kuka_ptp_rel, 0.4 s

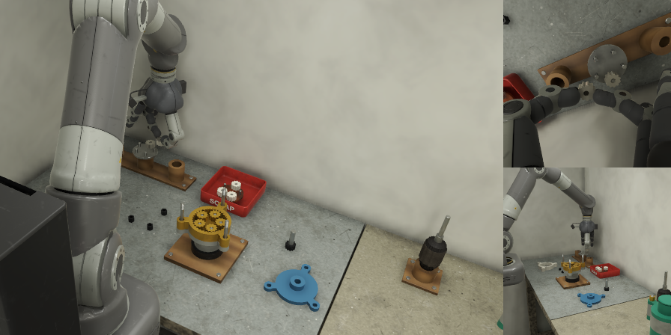R joints -21 28 -2 95 -16 66 -65, 599 192 104, 1 2 -100, 43 90 2, 16, tips 0 -21 158, 30 107 171, 0 18 160, -30 96 176. Torso joints 654. Camera -376 -415 853, 77 28 -58, 41 -90 11

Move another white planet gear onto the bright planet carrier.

PTP_REL {A1 -5.56, A2 3.24, A3 -0.72, A4 -3.86, A5 0.29, A6 0.68, A7 4.54}
GRIP(0.5)
